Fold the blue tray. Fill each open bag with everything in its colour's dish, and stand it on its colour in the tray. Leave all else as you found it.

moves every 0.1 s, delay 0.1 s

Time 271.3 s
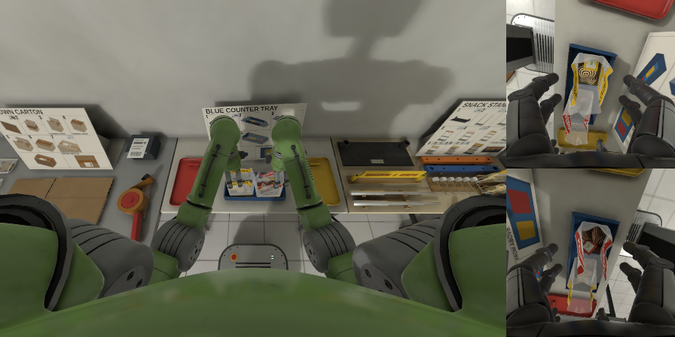C561 R525659337500600501521501402096t518444647i518556647m482556646r482445647e545616265 L477659337500600500482500598095t519556646i518445647m482444647r482556646e455614265 E500562

R547490527 L452490527
R537492520 L462492520
R524494512 L475494512
R512496504 L488496504
hold
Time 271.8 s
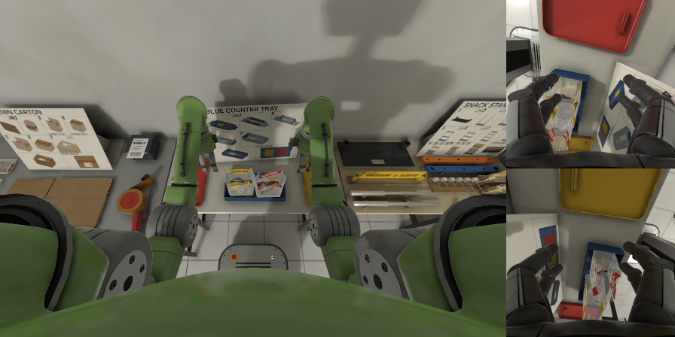C561 R546654349499600500521500402096t518444647i518556647m482556646r482445647e549613275 L455654348500600500482501598095t519556646i518445647m482444647r482556646e452612274 E500562

hold
hold
hold
hold
hold
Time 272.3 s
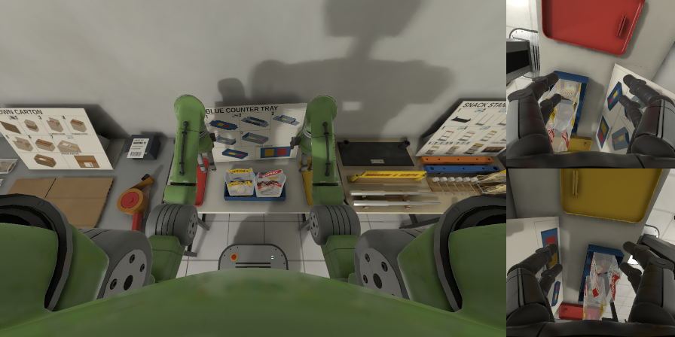C561 R547654350500600500521500402096t518444647i518556647m482556646r482445647e549613276 L454654349500600500482500598095t519556646i518445647m482444647r482556646e452612275 E500562

hold
hold
hold
hold
hold
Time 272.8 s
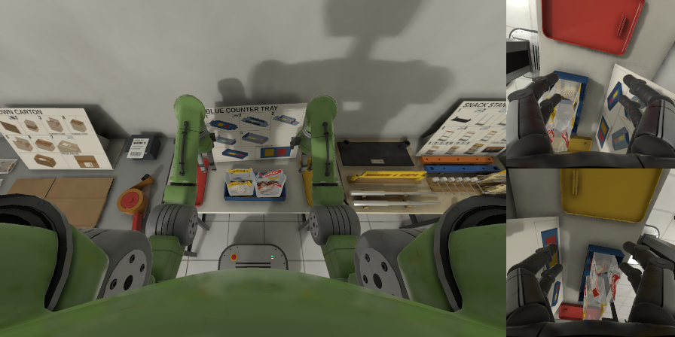C561 R547654350500600500521500402096t518444647i518556647m482556646r482445647e549613276 L454654349500600500482500598095t519556646i518445647m482444647r482556646e452612275 E500562

hold
hold
hold
hold
hold
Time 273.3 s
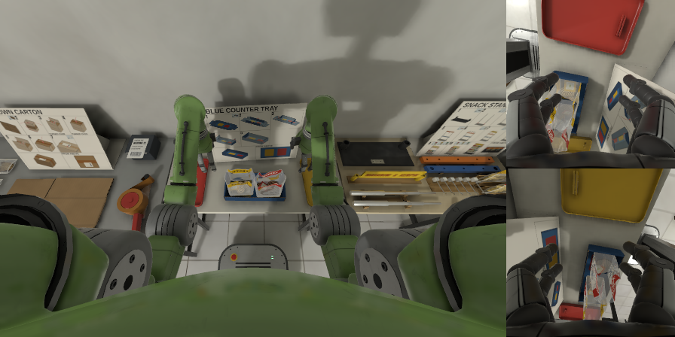C561 R547654350500600500521500402096t518444647i518556647m482556646r482445647e549613275 L454654349500600500482500598095t519556646i518445647m482444647r482556646e452612274 E500562

hold
hold
hold
hold
hold
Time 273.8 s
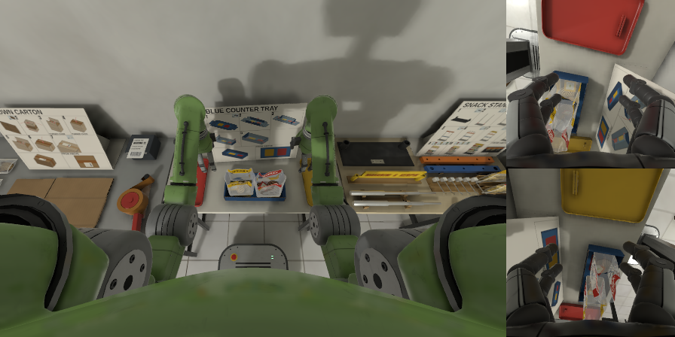C561 R547654350500600500521500402096t518444647i518556647m482556646r482445647e549613276 L454654349500600500482500598095t519556646i518445647m482444647r482556646e452612274 E500562

done
